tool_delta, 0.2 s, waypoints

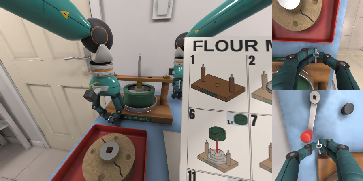R 201 207 415, 3 100 0, -13 1 -99, 7, tips 0 -11 145, 12 11 146, -12 14 147. L -91 207 248, 0 100 2, -99 0 16, 7, tips 0 11 145, 12 -14 147, -12 -13 146. Base. Head -14 24. Camera 1065, 0 41 91, 100 0 0

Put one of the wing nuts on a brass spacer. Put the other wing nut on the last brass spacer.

R499500495500500500493t500512495i500492497m500488496 L500500496500500500493t500488495i500511496m500510496 B500500500
